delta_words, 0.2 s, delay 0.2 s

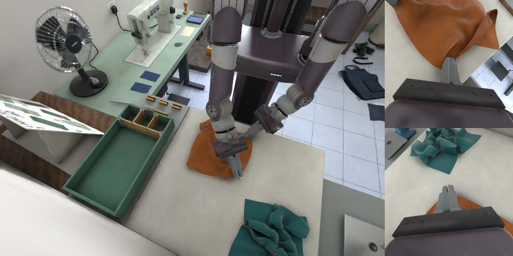R 124 607 214, 27 68 -68, -93 0 -37, 2. L 191 638 376, -61 77 -20, -31 0 95, 0. Base. Camera 657, -3 84 54, 100 4 0

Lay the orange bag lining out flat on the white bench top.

R up 1 cw 1 open 2 L right 45 down 5 near 26 cw 11 tipright 1 open 3 B500500500
